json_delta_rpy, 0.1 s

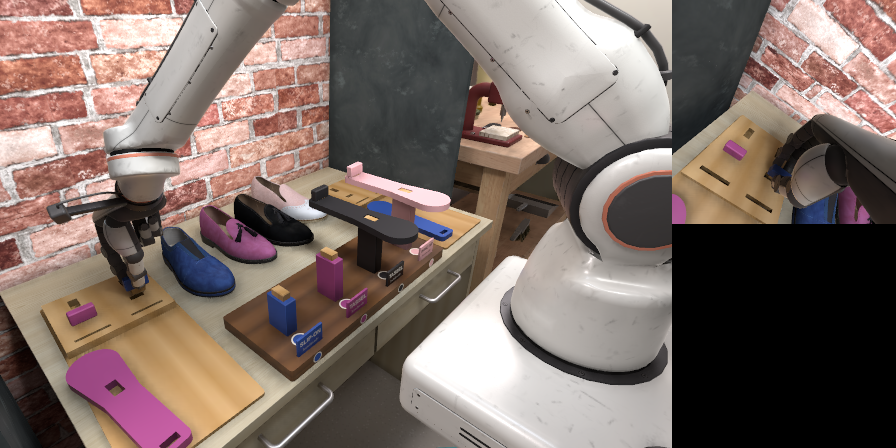R 703 269 65, 0 0 -100, 100 -3 0, 9, tips 22 52 176, 34 82 178, 9 82 178, -15 60 80, -31 60 72. Base. Camera 28 453 495, 60 -64 -48, -73 -68 0

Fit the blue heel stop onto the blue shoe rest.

{"arm": {"position": {"x": -5.9, "y": -16.9, "z": 11.8}, "rotation": {"roll": -0.2, "pitch": 0.6, "yaw": 0.0}, "grip": 0.00}}
